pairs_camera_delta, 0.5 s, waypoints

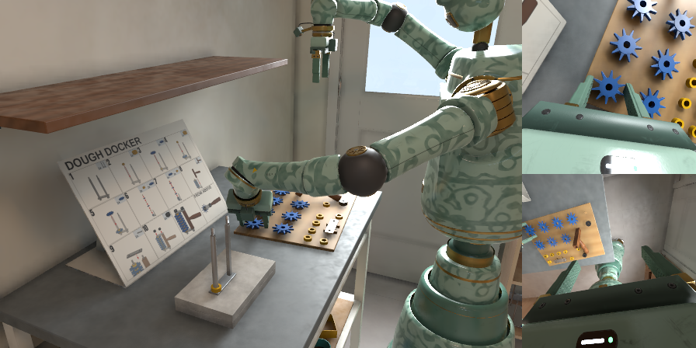R 190 -311 1337, 1 93 36, 36 -34 87, 110. L -18 130 1133, 10 61 79, 98 6 -17, 55. Base. Camera 552, -1 -93 -36

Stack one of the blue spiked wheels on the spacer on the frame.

L: position x=-5 y=-35 z=-38 rotation rx=-0.2 ry=-6.9 rz=-2.7 grip=-10
